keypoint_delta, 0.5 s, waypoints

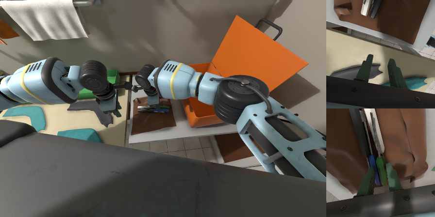R -27 495 336, 18 98 0, -3 0 100, 25. L -208 434 265, 0 100 0, 19 0 -98, 33. Base. Head 9 57. Camera 1307, 0 84 54, 100 0 0

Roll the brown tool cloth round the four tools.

R500491501498501493498502502 L507500522518499501481499497 B500500500 E500500
